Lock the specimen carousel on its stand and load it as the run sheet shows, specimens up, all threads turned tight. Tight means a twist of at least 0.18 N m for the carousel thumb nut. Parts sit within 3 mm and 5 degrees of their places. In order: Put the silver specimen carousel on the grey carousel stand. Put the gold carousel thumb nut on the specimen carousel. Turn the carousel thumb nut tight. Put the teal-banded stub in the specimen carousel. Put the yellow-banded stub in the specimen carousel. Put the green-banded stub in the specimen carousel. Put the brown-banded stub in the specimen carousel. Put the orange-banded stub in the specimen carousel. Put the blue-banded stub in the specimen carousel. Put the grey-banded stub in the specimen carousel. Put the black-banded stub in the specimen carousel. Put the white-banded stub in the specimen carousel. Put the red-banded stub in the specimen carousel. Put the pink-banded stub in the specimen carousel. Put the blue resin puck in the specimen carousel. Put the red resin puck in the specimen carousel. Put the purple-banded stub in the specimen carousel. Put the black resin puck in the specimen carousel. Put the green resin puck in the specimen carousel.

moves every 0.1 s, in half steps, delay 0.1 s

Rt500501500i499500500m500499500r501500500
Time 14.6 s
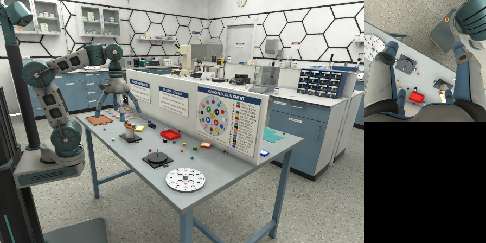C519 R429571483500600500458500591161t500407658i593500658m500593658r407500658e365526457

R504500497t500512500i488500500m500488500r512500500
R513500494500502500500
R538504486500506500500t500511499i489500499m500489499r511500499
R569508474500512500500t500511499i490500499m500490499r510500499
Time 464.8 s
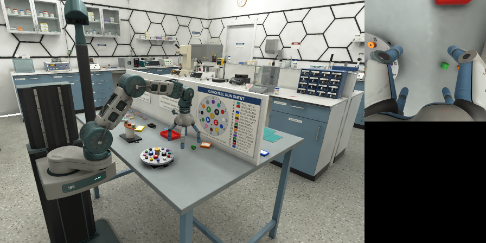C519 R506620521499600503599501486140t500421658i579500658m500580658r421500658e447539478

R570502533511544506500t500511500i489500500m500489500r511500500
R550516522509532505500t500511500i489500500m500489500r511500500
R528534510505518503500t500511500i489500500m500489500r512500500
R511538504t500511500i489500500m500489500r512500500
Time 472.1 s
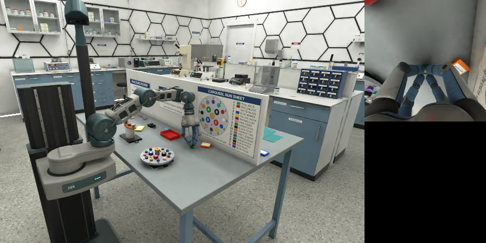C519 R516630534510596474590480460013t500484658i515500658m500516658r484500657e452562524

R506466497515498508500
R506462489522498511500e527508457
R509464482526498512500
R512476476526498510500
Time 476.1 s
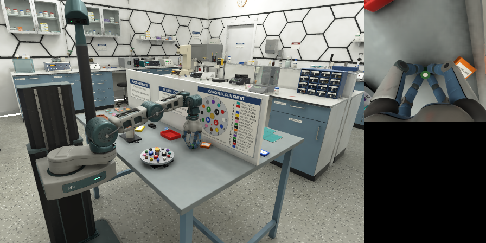C519 R517633533500600500588500452020t500481657i519500658m500520657r481500657e462577511

R475432484500494500500e480436465
R450422466500488500500e464424441
R427428453500480500500e449432423
R411452442500476500500e437452413
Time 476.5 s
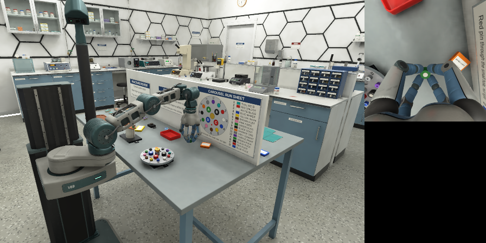C519 R513623530500600500589500455020t500481657i519500658m500520657r481500657e458565504

R405474439500476502500e430474408
R400490437498476502500e425488413
R396498434498474502500
R398502438498474502500e408496420
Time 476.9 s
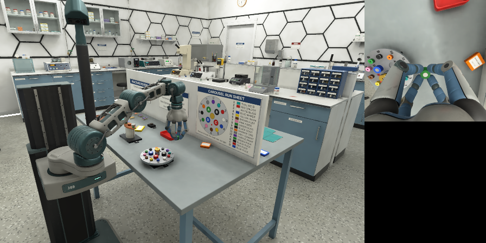C519 R492614517501600500596499472020t500481657i519500658m500520657r481500657e443558486

R407502442499476504500e406496424
R430502457501482504500e426498445
R457500475500490502500e455500471
R482502491
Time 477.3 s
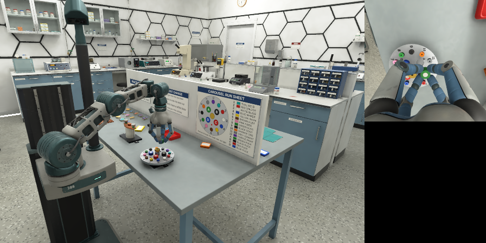C519 R473614505501600500599499489020t500481657i519500658m500520657r481500657e424558471

R495502497498498502500
hold
hold
hold
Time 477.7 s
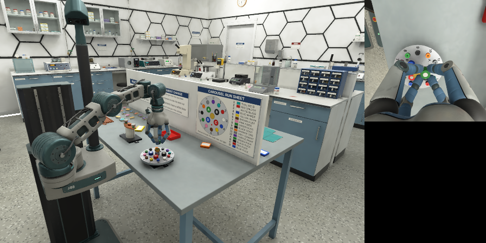C519 R471614504500600499600500491020t500481657i519500658m500520657r481500657e421558470

Rt500505498i502500500m500489495r498500500
Ri504500501r496500501
Ri506500502r494500502
Rt500506498i506500502r494500502
Ri506500502r494500502
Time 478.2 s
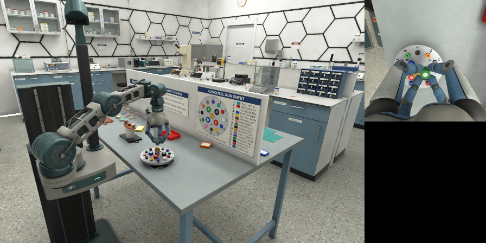C519 R471614504500600499600500491020t500480657i524500659m500519657r476500659e422558470

Ri506500502m500490495r494500502
Ri506500501r494500501
Ri506500501r494500501
Ri506500501r494500501
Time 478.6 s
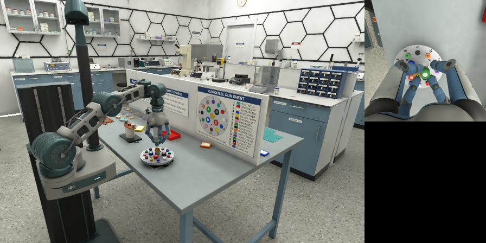C519 R471614504500600499600500491020t500480657i531500661m500519657r469500661e422558470

Ri506500501r494500501
Ri506500501r494500501
hold
Ri502500499r498500499
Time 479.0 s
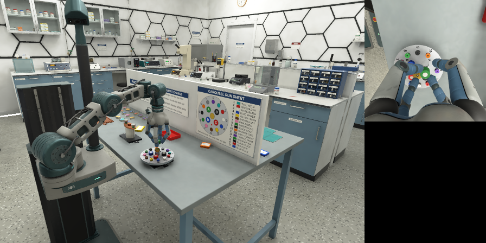C519 R471614504500600499600500491020t500480657i538500662m500519657r462500662e422558470

Ri504500500r495500500
Ri506500501r494500501
Ri506500501r494500501
Ri506500501r494500501
Ri506500500r494500500
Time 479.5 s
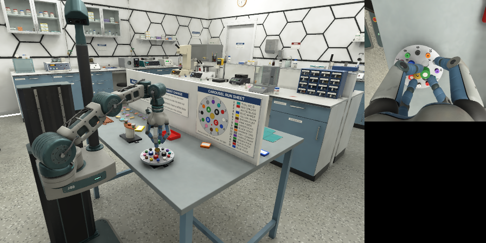C519 R471614504500600499600500491020t500480657i544500662m500519657r456500662e422558470

Ri506500500r494500500
Ri506500500r494500500
Ri506500500r494500500
Ri506500500r494500500
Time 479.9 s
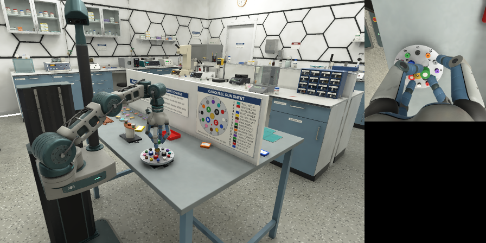C519 R471614504500600499600500491020t500480657i551500663m500519657r449500662e422558470

Ri506500500r494500500
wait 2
Ri502500499r498500499
Ri506500500r494500500
Ri506500500r494500500
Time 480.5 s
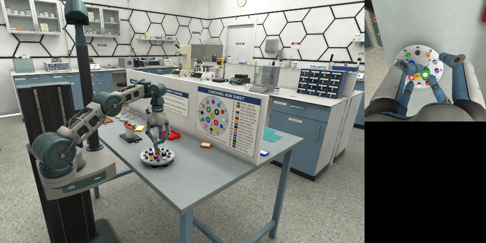C519 R471614504500600499600500491020t500480657i558500662m500519657r442500662e422558470

Ri506500499r494500499
Ri506500499r494500499
Ri506500499r494500499
Ri506500499r494500499
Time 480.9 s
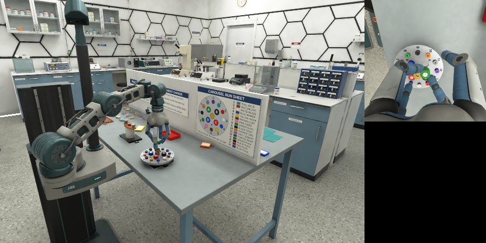C519 R471614504500600499600500491020t500480657i566500662m500519657r434500661e422558470

Ri506500499r494500499
Ri506500499r494500499
Ri506500499r494500499
hold
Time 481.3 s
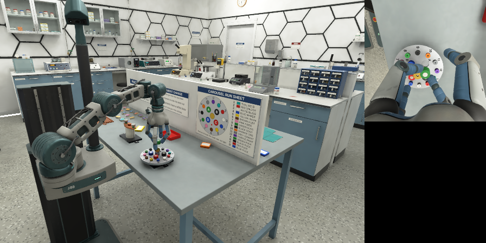C519 R471614504500600499600500491020t500480657i572500661m500519657r428500660e422558470

hold
Ri506500499r495500499
Ri506500499r494500499
Ri506500498r494500498
Ri506500498r494500498
Ri506500498r494500498
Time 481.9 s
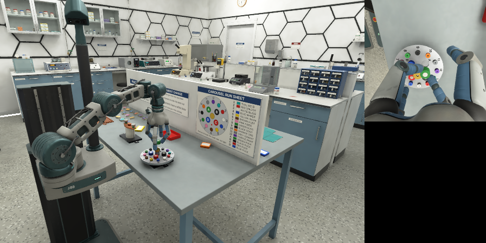C519 R471614504500600499600500491020t500480657i580500659m500519657r420500659e422558470

Ri506500498r494500498
Ri506500498r494500498
Ri506500498r494500498
Ri506500498r494500498
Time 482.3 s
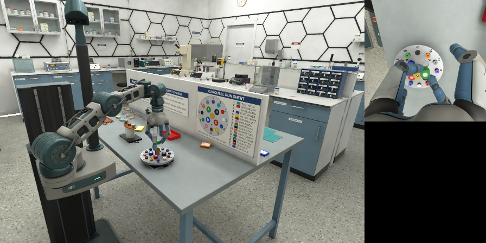C519 R471614504500600499600500491020t500480657i587500657m500519657r413500656e422558470

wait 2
Rr499500500
Ri506500497r494500497
hold
Ri506500497r494500497
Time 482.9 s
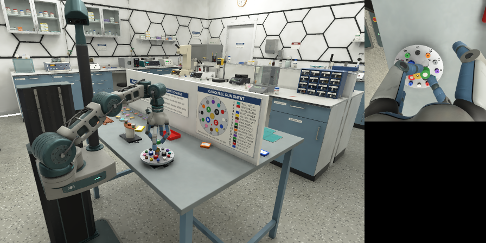C519 R471614504500600499600500491020t500480657i594500654m500519657r406500654e422558470

Ri506500497r494500497
Ri506500497r494500497
Ri506500497r494500497
Ri506500497r494500497
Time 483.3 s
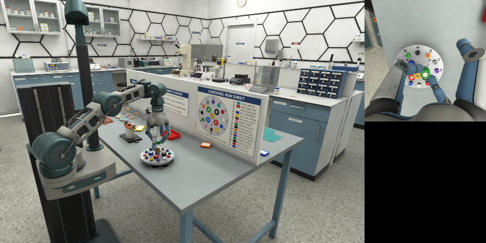C519 R471614504500600499600500491020t500480657i601500651m500519657r399500650e422558470

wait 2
Ri501500500r500500501
Ri505500497r496500498
Ri505500497r495500497
Ri505500497r495500497
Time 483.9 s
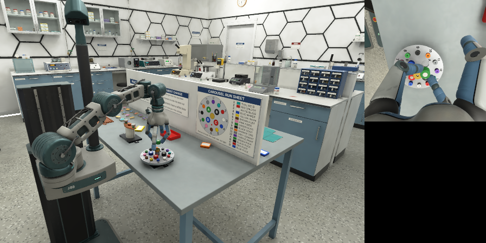C519 R471614504500600499600500491020t500480657i609500647m500519657r392500647e422558470

Rr496500498
Ri503500498
Rr497500498
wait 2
R500506500
R500518498
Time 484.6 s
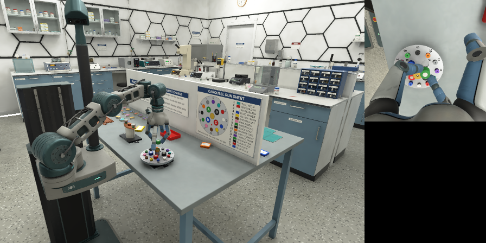C519 R471614504500600499600500491020t500480657i613500644m500519657r386500644e422558470

R500536498e489538498
R500548500
R500540500
R500526500
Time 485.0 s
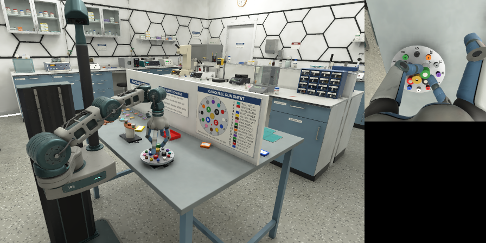C519 R471620504500600499600500491020t500480657i613500644m500519657r386500644e420564470

R500512500
R500502500502500498500
R500500500
R500500500500500500500
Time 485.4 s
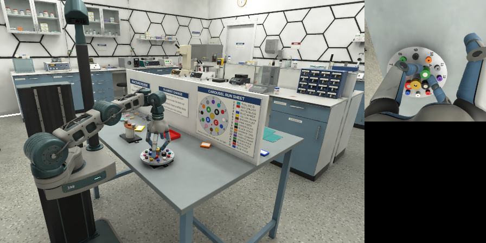C519 R471624504500600500600500491020t500480657i613500644m500519657r386500644e420568470

hold
hold
hold
hold
R500502500
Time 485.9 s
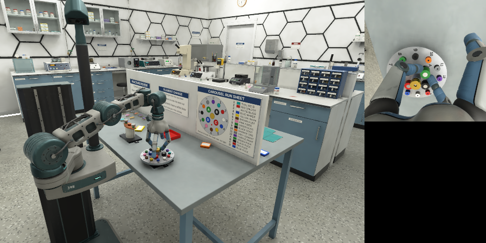C519 R471624504500600500600500491020t500480657i613500644m500519657r386500644e420568470

R500506500
R500510500
R500510500
R500510500
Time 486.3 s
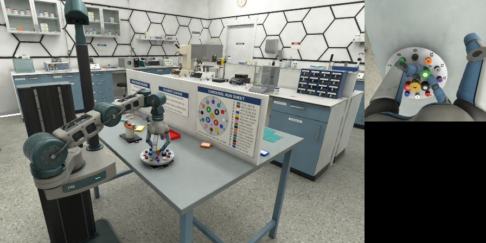C519 R471626504500600500600500491020t500480657i613500644m500519657r386500644e420569470

R500508500
hold
R500500500t500504498i502500499r498500499
hold
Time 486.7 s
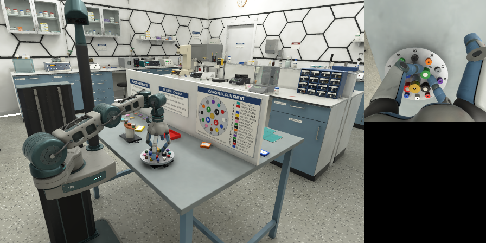C519 R471627504500600500600500491020t500481657i613500644m500520657r386500644e420571470

hold
Rt500505498i502500499r498500499
hold
Ri502500499r498500499
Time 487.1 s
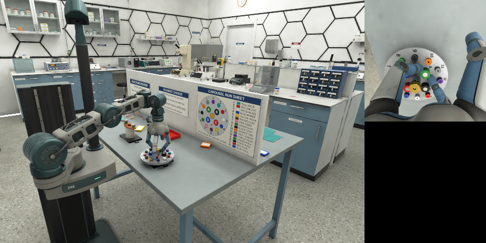C519 R471627504500600500600500491020t500480657i616500643m500519657r383500642e420570470

Rt500497499i502500499m500502500r498500499
Ri502500499r498500499
Rt500497499i502500499m500502500r497500498
Rt500496500i502500498m500502499r497500497
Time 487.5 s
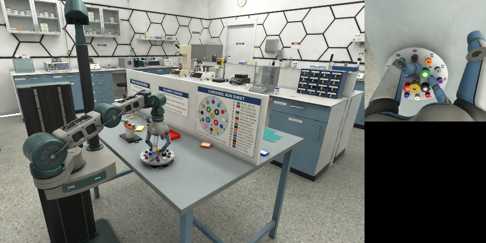C519 R471627504500600500600500491025t500478656i619500641m500521657r380500641e420571470

Rt500498501i503500498m500502500r497500498
Rm500503500r498500498
Rt500501501m500504501
Ri502500498r498500498
Rt500502501i503500498r498500499
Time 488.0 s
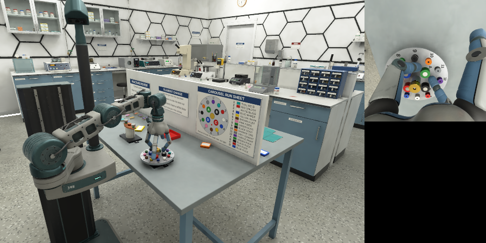C519 R471627504500600500600500491030t500475657i622500639m500525657r378500639e420570470

Rr498500499
Ri502500498r498500498
Ri502500498r498500498
Rt500499499
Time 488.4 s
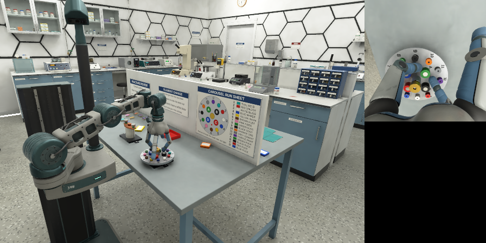C519 R471627504500600500600500491030t500477658i625500637m500526657r375500637e420570470

R502498498t500497499i501500499
R502492498
R500480500t500499500
R498466500t500501500
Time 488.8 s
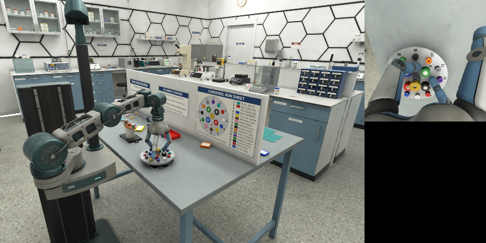C519 R471625504500600500600500491033t500474657i626500636m500526657r374500636e420570470

R500456498
R499456494
R499466480
R498480464
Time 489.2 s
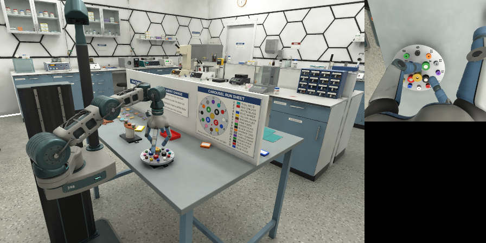C519 R471618503500600500600500491031t500476657i626500636m500526657r374500636e420562469

R497490460
R499494468
R499498482
hold
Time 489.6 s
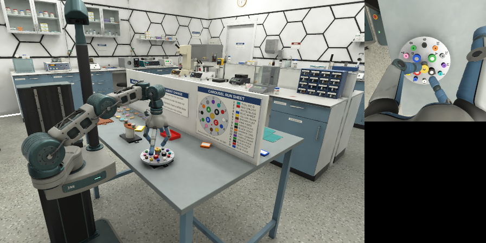C519 R471615496501600500600499491031t500476657i626500636m500526657r374500636e418559465

hold
hold
Rt500497501i455500522m500502501r544500522
hold
Rm500501500r536500515
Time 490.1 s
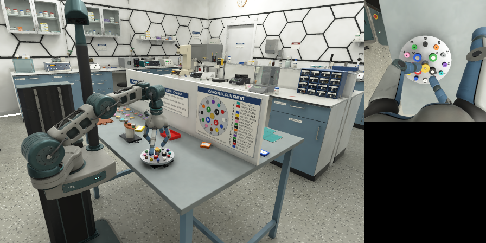C519 R471615495500600500600500491032t500475657i618500642m500526657r382500642e417559464

Rt500499500i479500504r521500504
Ri485500501r514500501
Ri488500500r513500500
Ri488500500r512500500
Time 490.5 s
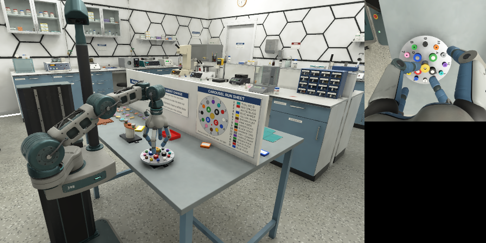C519 R471615495500600500600500491036t500473658i577500658m500527657r422500658e417559464

Ri488500500r512500500
Ri488500500r512500500
Ri488500500r512500500
Ri488500500r512500500
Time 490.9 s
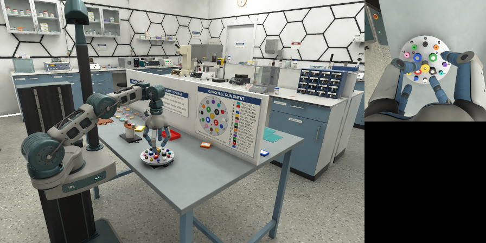C519 R471615495500600500600500491036t500473658i562500658m500527657r437500658e417559464

Ri488500500r512500500
Ri488500500r512500500
Ri488500500r512500500
Ri488500500r512500500
